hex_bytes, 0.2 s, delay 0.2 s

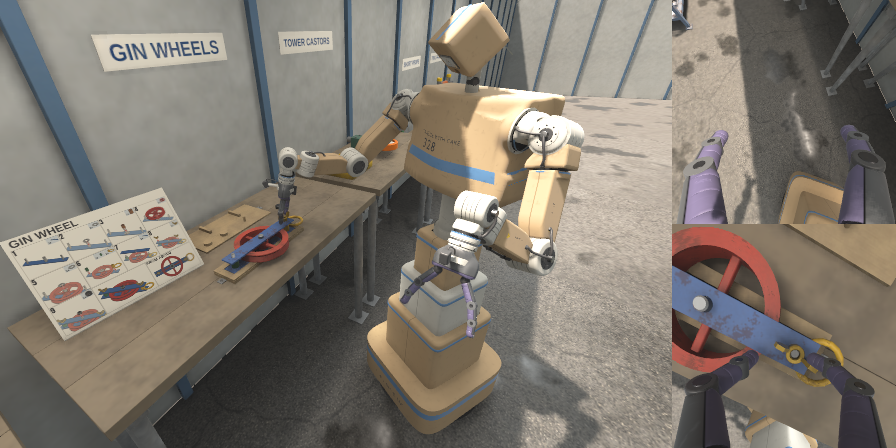R -228 593 1081, -19 98 2, 10 0 100, 56, tips 0 -38 146, 0 35 147. L 195 514 484, -35 84 -41, -75 0 66, 126, tips 0 75 146, 0 -74 147. Base. Camera 678, -2 51 86, 100 4 0

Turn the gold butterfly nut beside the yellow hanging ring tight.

87F6E781D8008008008728008008008008008008007F9802800800800000800800800800800800800800800
